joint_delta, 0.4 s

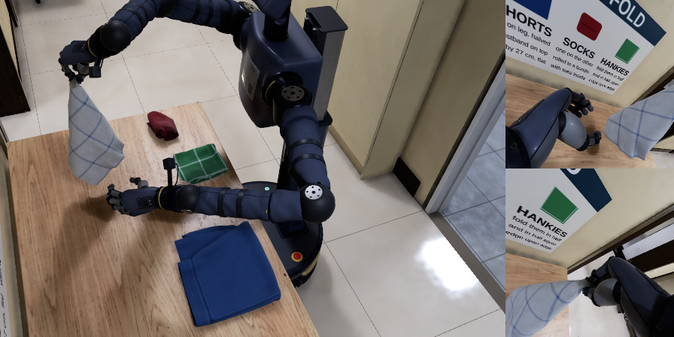R joints 117 -9 -91 53 64 -106 73, 622 25 1200, 8 -27 -96, 89 -41 19, 0, tips 17 44 123, 23 52 126, 8 50 126, -13 47 122, -27 48 109. L joints 84 82 -97 112 103 -7 54, 558 262 1011, 26 -87 -41, -96 -28 -1, 42, tips 15 -19 124, 21 -75 125, 4 -75 125, -12 -76 122, -28 -78 109. Torso joints 654. Base. Camera 552 1165 2046, -25 -62 -74, -95 31 6

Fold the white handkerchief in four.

R492461486429480444588500t503529484i495480491m497489494r500500500l500500500 L499500500500501500499499t500500500i500500500m500500500r500500500l500500500 B500500500
